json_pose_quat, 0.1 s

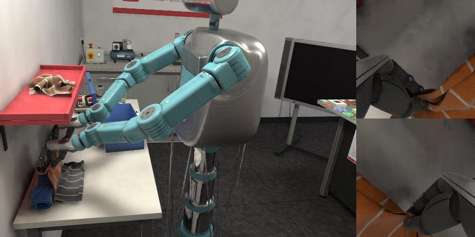R 629 -111 148, 45 -2 -90, 90 -2 45, 0, tips 15 37 125, 19 51 126, 5 51 126. L 635 81 148, 44 0 -90, -90 2 -44, 0, tips 13 -36 124, 24 -44 124, 5 -51 125. Base. Camera 405 1156 768, -21 -90 -37, -98 20 6
{"right": {"position": [0.629, -0.111, 0.148], "rotation": [0.165, 0.697, 0.679, 0.158], "gripper": 0.000, "thumb": [0.015, 0.037, 0.125], "index": [0.019, 0.051, 0.126], "middle": [0.005, 0.051, 0.126]}, "left": {"position": [0.635, 0.081, 0.148], "rotation": [0.160, -0.682, 0.696, -0.159], "gripper": 0.000, "thumb": [0.013, -0.036, 0.124], "index": [0.024, -0.044, 0.124], "middle": [0.005, -0.051, 0.125]}, "base": [0.000, 0.000, 0.000]}

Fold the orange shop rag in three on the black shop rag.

{"right": {"position": [0.624, -0.111, 0.134], "rotation": [0.142, 0.702, 0.684, 0.139], "thumb": [0.018, 0.059, 0.116], "index": [0.019, 0.037, 0.120], "middle": [0.005, 0.044, 0.122]}, "left": {"position": [0.629, 0.080, 0.133], "rotation": [0.139, -0.686, 0.701, -0.140], "thumb": [0.017, -0.058, 0.116], "index": [0.019, -0.035, 0.119], "middle": [0.005, -0.046, 0.122]}}
